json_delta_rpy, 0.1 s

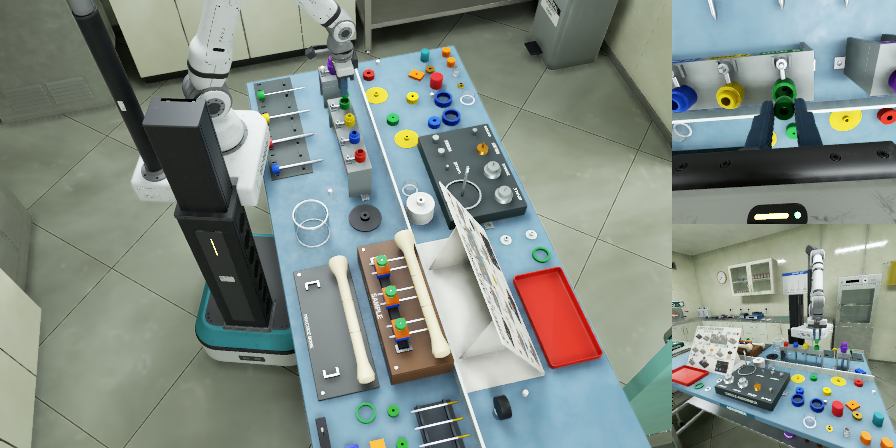R 247 -344 192, -1 0 -100, 95 30 -1, 21. Base. Camera -1108 -520 1466, 56 10 -82, 10 -99 -5

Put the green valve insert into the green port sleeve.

{"arm": {"position": {"x": -0.2, "y": 0.2, "z": -3.1}, "rotation": {"roll": -0.1, "pitch": -0.2, "yaw": 0.0}, "grip": 0.00}}
